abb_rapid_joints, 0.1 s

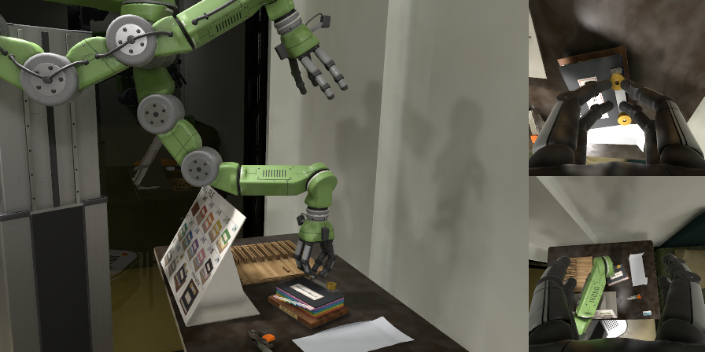R joints -56 58 47 16 151 107 -127, 464 404 580, 23 50 -83, 87 -48 -5, 126, tips 18 -74 147, 18 74 147, -18 74 147, -18 -74 147. L joints 39 8 18 66 144 112 -7, 418 475 90, 0 0 -100, 37 93 0, 11, tips 19 12 145, 18 -15 146, -18 -12 146, -18 11 146. Torso joints 826. Base. Camera 1086 -462 578, -66 72 -20, 73 68 2
T_ROB_R: MoveAbsJ [-55.6,58.1,47.3,16.0,151.3,106.9,-127.2], vmax, fine, tool0;
T_ROB_R: g_MoveTo 126.1;
T_ROB_R: Set_thumb [18.4,-73.9,146.7];
T_ROB_R: Set_index [18.4,73.7,146.7];
T_ROB_R: Set_middle [-18.4,73.7,146.7];
T_ROB_R: Set_ring [-18.4,-73.7,146.7];
T_ROB_L: MoveAbsJ [39.4,8.3,17.5,65.7,143.7,111.6,-7.4], vmax, fine, tool0;
T_ROB_L: g_MoveTo 10.8;
T_ROB_L: Set_thumb [19.0,12.0,145.5];
T_ROB_L: Set_index [18.4,-14.8,145.6];
T_ROB_L: Set_middle [-18.4,-12.1,145.5];
T_ROB_L: Set_ring [-18.4,11.4,145.6];
Set_torso [825.8];
Set_base [0.0,0.0,0.0];

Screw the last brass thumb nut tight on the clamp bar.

T_ROB_R: MoveAbsJ [-55.6,58.6,46.7,15.9,151.4,106.7,-127.1], vmax, fine, tool0;
T_ROB_R: Set_thumb [18.4,-73.8,146.7];
T_ROB_R: Set_index [18.4,73.6,146.7];
T_ROB_R: Set_middle [-18.4,73.6,146.7];
T_ROB_R: Set_ring [-18.4,-73.6,146.7];
T_ROB_L: MoveAbsJ [39.2,5.7,19.9,65.4,143.9,111.1,-37.4], vmax, fine, tool0;
T_ROB_L: g_MoveTo 12.1;
T_ROB_L: Set_thumb [18.0,15.0,146.5];
T_ROB_L: Set_index [18.4,-13.5,145.6];
T_ROB_L: Set_middle [-18.4,-12.5,145.6];
T_ROB_L: Set_ring [-18.4,11.7,145.7];
Set_base [0.1,0.1,0.0];
